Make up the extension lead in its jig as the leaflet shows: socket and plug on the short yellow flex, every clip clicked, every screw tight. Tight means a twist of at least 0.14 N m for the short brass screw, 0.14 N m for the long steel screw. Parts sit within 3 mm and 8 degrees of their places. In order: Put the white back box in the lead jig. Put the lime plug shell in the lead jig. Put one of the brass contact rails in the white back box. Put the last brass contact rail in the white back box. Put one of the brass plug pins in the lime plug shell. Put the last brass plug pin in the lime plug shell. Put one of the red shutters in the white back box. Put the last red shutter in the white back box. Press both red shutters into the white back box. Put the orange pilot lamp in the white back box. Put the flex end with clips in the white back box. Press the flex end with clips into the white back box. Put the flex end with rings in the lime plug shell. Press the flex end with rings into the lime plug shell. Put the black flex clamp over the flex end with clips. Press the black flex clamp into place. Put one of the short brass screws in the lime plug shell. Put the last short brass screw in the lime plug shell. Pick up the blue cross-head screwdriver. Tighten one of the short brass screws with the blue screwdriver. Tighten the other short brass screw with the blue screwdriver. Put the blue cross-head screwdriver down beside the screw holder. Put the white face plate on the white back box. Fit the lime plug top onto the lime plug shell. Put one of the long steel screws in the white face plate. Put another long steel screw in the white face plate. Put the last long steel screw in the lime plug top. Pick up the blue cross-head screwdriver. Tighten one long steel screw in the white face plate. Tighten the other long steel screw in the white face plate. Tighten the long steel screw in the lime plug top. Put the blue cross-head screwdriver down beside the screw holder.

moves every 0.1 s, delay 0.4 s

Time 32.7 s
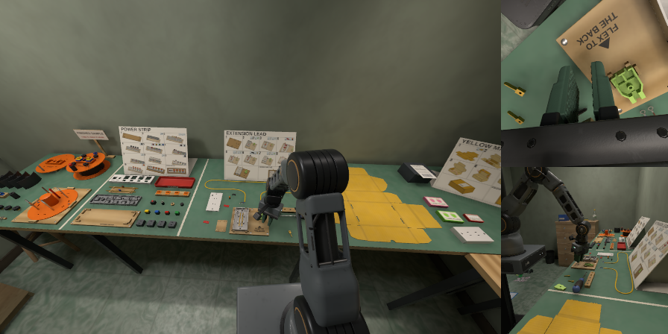C541 R525673354492598482406499535017e537556311

R523507495507475501500
R513512497503487500500
R506509499501495500500
R502503500
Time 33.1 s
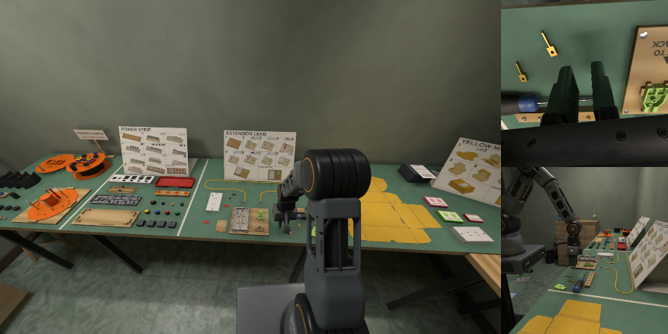C541 R540673351500600493401499483017e541553307

hold
hold
R500508501500508500500
R501516502500516500500
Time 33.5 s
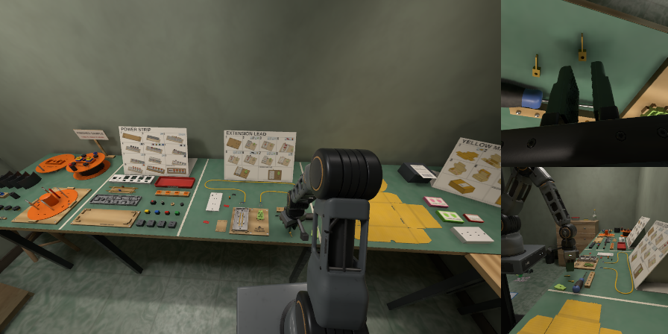C541 R547677350500600500409500459017e545553308

R501519502500514500500
R500516501500507500483
R500510500
hold
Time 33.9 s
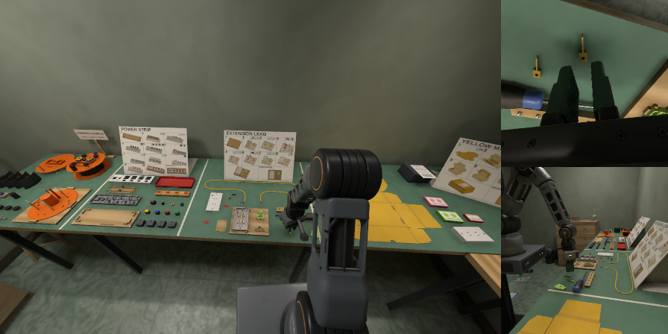C541 R547679350500600500406500467017e545555311

hold
hold
hold
hold
